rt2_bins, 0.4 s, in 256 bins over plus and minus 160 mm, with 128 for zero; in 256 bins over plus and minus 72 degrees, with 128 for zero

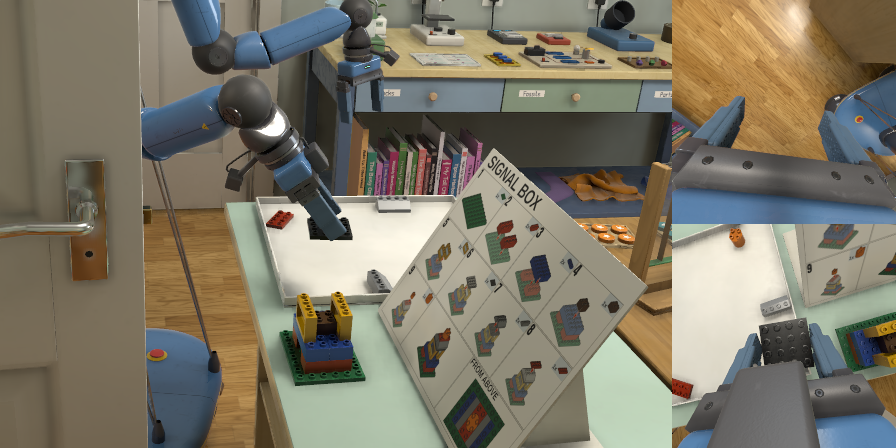R 470 -405 134, 60 8 -80, 12 -99 -1, 63. L 521 342 81, 14 0 -99, -68 -73 -10, 94. Base. Camera 470 -1627 673, 0 91 -41, 100 3 7

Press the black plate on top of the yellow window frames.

0 128 37 128 128 128 137 112 128 128 128 128 128 128 0 128 128 128
